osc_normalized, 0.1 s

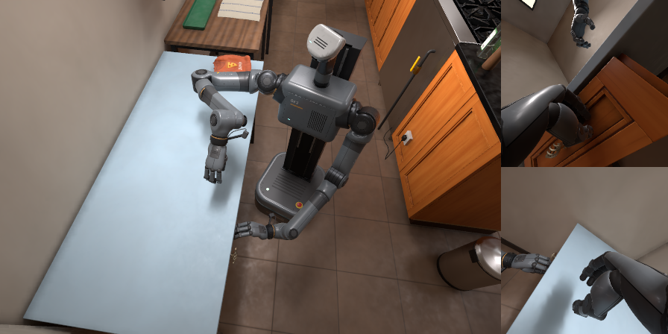R 541 -183 959, -1 0 -100, 98 22 -1, 39, tips 16 19 124, 26 75 125, 6 75 125, -15 75 121. L 638 -60 704, 57 -73 -37, -22 29 -93, 11, tips 17 -33 123, 25 -60 124, 6 -61 125, -14 -61 121. Base. Camera 956 167 1841, -48 -25 -84, -50 87 2

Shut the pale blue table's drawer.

[0.000, 0.000, 0.000, 0.000, 0.000, 0.000, 0.20, 0.000, 0.000, 0.000, 0.000, 0.000, 0.000, 0.000, 0.000, 0.000, 0.000, 0.000, 0.000, -0.025, 0.050, 0.003, 0.000, 0.000, 0.000, 0.68, 0.000, 0.000, 0.000, 0.000, 0.000, 0.000, 0.000, 0.000, 0.000, 0.000, 0.000, 0.000, 0.000, 0.000, -0.002]
